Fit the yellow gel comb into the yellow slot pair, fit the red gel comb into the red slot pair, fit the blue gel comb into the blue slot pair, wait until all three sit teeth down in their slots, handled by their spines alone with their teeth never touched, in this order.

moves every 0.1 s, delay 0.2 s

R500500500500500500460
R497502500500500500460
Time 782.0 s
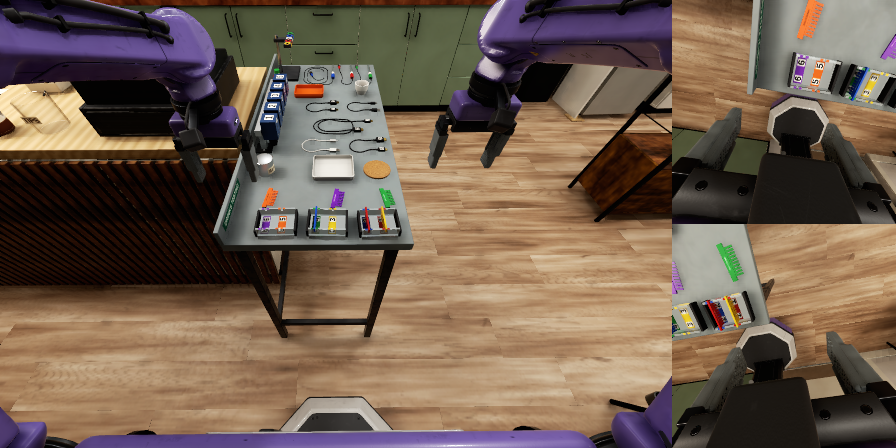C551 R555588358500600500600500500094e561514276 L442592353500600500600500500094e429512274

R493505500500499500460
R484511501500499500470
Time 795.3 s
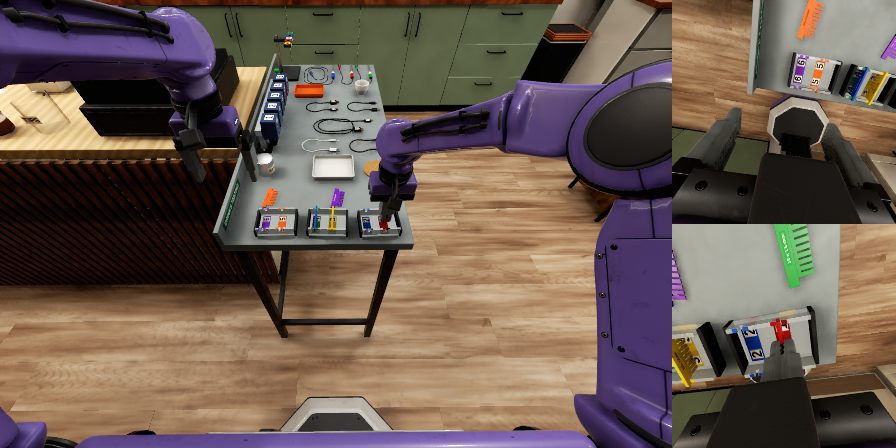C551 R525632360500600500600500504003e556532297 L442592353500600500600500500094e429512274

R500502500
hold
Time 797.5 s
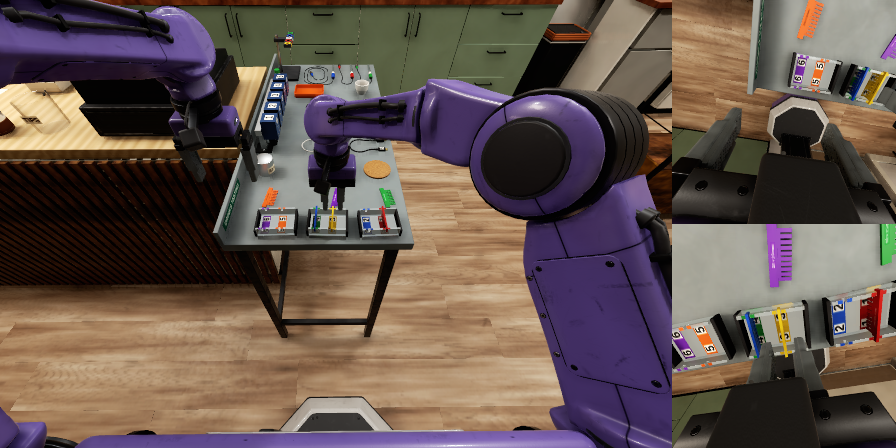C551 R489622361500600500600500499024e534539297 L442591353500600500600500500094e429512274

R490511500e500512506
R496508500501501501500e502506504
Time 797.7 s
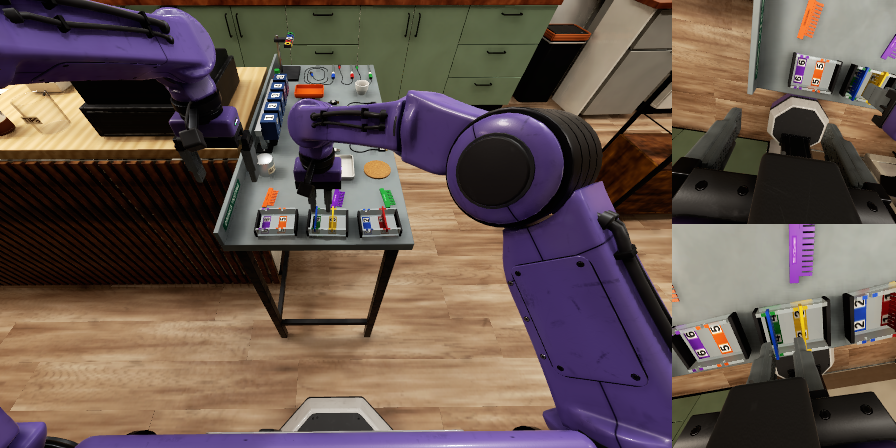C551 R484624361501600500600499498024e533542299 L442592353500600500600500500094e429512274

Re502502502
hold
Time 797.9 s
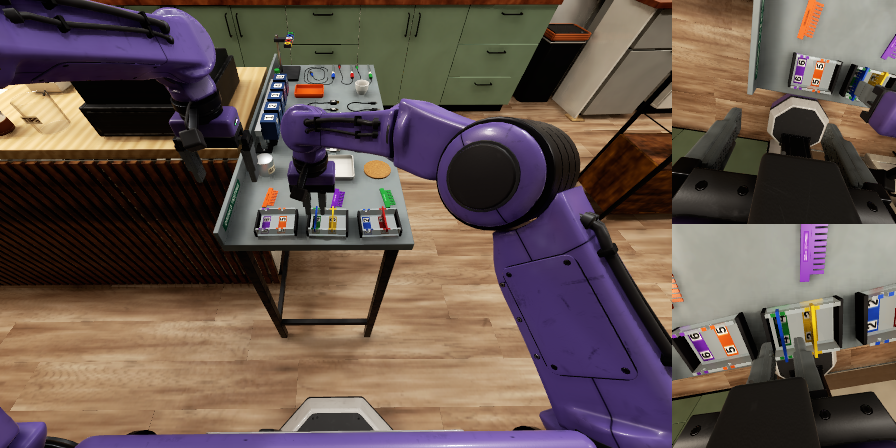C551 R482626361501600500600499498024e533544300 L442592353500600500600500500094e429512274

R500500500500500500500
hold
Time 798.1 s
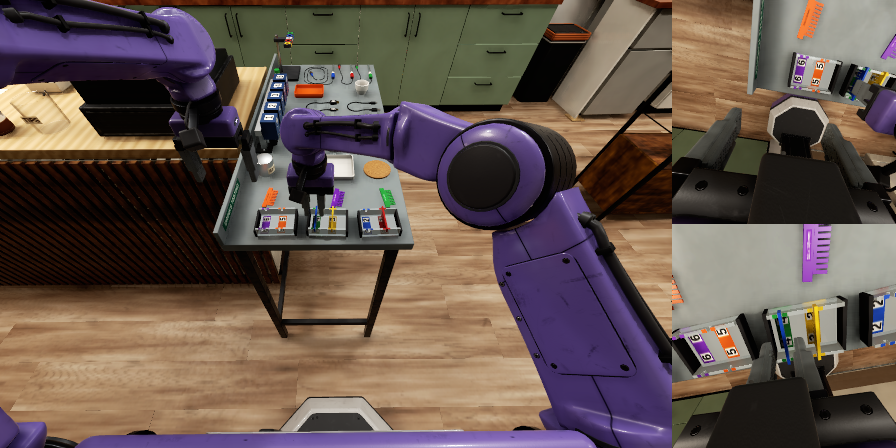C551 R482627361500600501600500497024e533544300 L442592353500600500600500500094e429512274

hold
R501504501
R501509501
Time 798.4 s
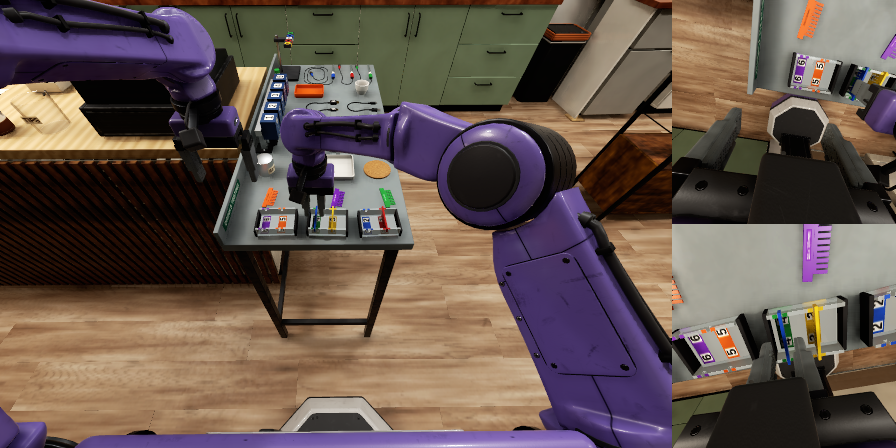C551 R482627361500600500600500497024e533544300 L442592353500600500600500500094e429512274

R501514501
R500514501
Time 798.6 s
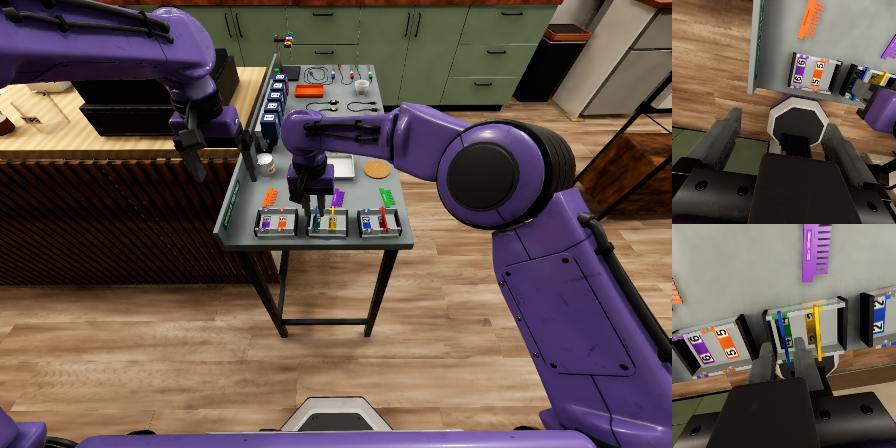C551 R482628361500600500600500497024e533545300 L442592353500600500600500500094e429512274

R500512500
R500509500
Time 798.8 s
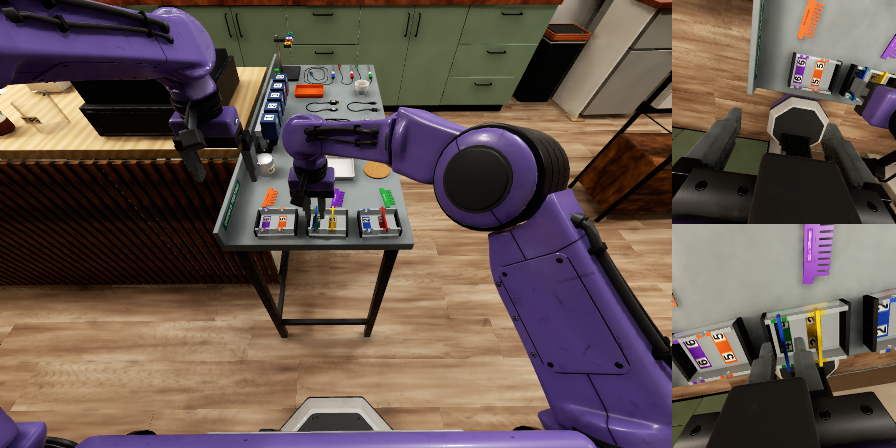C551 R482631361500600500600500497024e533546301 L442592353500600500600500500094e429512274

hold
hold
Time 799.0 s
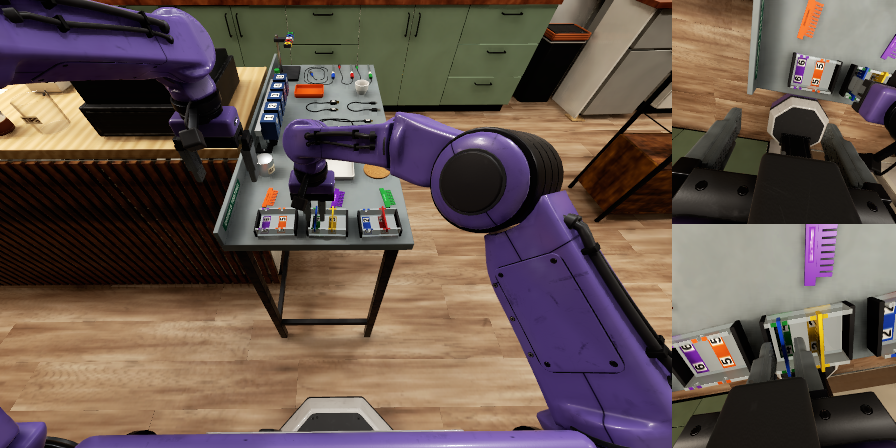C551 R482633361500600500600500497024e532547301 L442592353500600500600500500094e429512274

hold
R500500500499500500476
